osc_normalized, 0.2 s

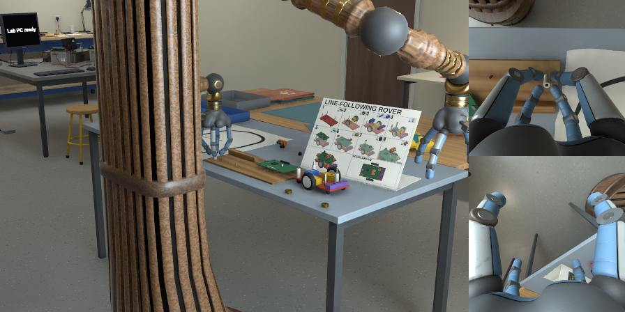R 514 -630 968, 0 0 -100, 0 100 0, 195, tips 0 -110 179, 109 0 179, 0 109 179, -109 0 179. L 430 384 823, 0 0 -100, -71 70 0, 27, tips 0 23 179, 23 0 179, 0 -23 178, -24 0 179. Base. Camera -1030 -1512 1467, 61 74 -27, 77 -64 -1

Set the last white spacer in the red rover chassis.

[0.000, 0.000, 0.000, 0.000, 0.000, 0.000, -1.00, 0.000, 0.000, 0.000, 0.000, 0.000, 0.000, 0.000, 0.000, 0.000, 0.000, 0.000, 0.000, -0.001, 0.001, -0.009, 0.000, 0.000, 0.000, 0.72, 0.000, 0.000, 0.000, 0.000, 0.000, 0.000, 0.000, 0.000, 0.000, 0.000, 0.000, 0.000, 0.000, 0.000, 0.000]
